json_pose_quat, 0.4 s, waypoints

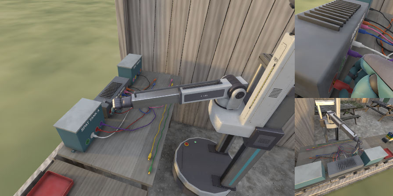R 869 126 40, 45 11 -89, -7 -98 -16, 0, tips 16 36 104, 19 59 104, 7 32 70, -8 29 64, -17 31 56. Base. Camera 426 943 902, 15 -77 -62, -98 -21 2
{"arm": {"position": [0.869, 0.126, 0.040], "rotation": [0.072, -0.969, 0.055, -0.228], "gripper": 0.000, "thumb": [0.016, 0.036, 0.104], "index": [0.019, 0.059, 0.104], "middle": [0.007, 0.032, 0.070], "ring": [-0.008, 0.029, 0.064], "little": [-0.017, 0.031, 0.056]}, "base": [0.000, 0.000, 0.000]}

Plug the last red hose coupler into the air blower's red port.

{"arm": {"position": [0.883, 0.130, 0.040], "rotation": [0.072, -0.968, 0.053, -0.236], "gripper": 0.001, "thumb": [0.021, 0.060, 0.085], "index": [0.025, 0.036, 0.085], "ring": [-0.009, 0.028, 0.062], "little": [-0.016, 0.031, 0.057]}}
